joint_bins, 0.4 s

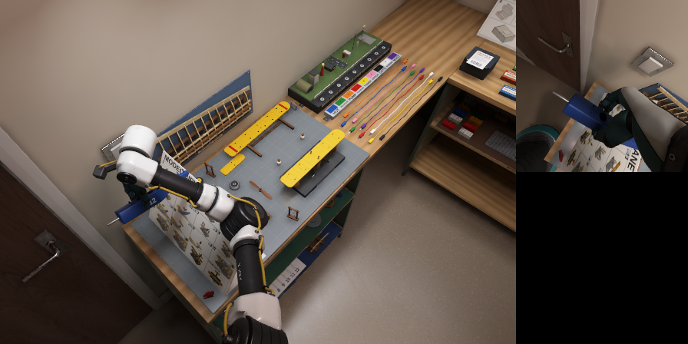R joints 35 63 98 68 -112 41, 420 -489 1201, -26 36 -89, 82 -40 -40, 29, tips 15 24 124, 24 68 125, 6 68 125, -10 43 56, -22 42 51. Torso joints 449. Base. Camera -51 -87 2071, 17 -54 -82, -97 -25 -4

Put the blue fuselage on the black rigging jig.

128 128 128 128 128 128 38 128 128 128 128 128 128 128 128 128 128 128 128 128 128 128 128 111 96 123
